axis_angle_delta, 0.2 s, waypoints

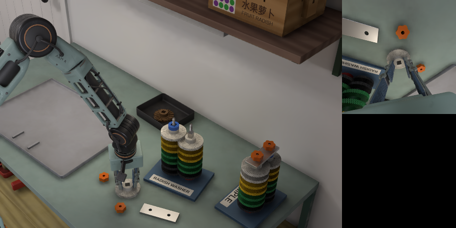R 513 -64 38, 16 22 -96, -83 56 -1, 32. Base. Camera -165 -939 1116, 57 57 -59, 71 -70 0

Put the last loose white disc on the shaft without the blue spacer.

position: 0.0 0.0 2.1; rotation: 0.00 0.00 -1.00 0.5; gripper: 0.0
base: 0.0 0.0 0.0
